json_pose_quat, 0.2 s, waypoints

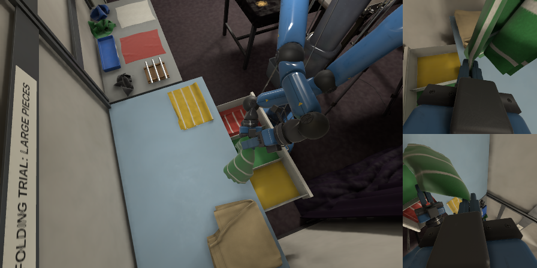R 653 51 1185, 42 -52 -74, 69 -35 64, 6. L 588 66 979, 65 57 -50, 65 -76 -1, 10. Base. Camera 923 110 1826, -28 -30 -91, -67 74 -4
{"right": {"position": [0.653, 0.051, 1.185], "rotation": [0.355, 0.818, 0.448, 0.065], "gripper": 0.006}, "left": {"position": [0.588, 0.066, 0.979], "rotation": [0.177, -0.814, -0.296, -0.466], "gripper": 0.010}, "base": [0.000, 0.000, 0.000]}

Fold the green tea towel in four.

{"right": {"position": [0.644, 0.016, 1.185], "rotation": [0.360, 0.820, 0.444, 0.047], "gripper": 0.000}, "left": {"position": [0.582, 0.058, 0.981], "rotation": [0.102, -0.862, -0.197, -0.456], "gripper": 0.005}, "base": [0.000, 0.000, 0.001]}
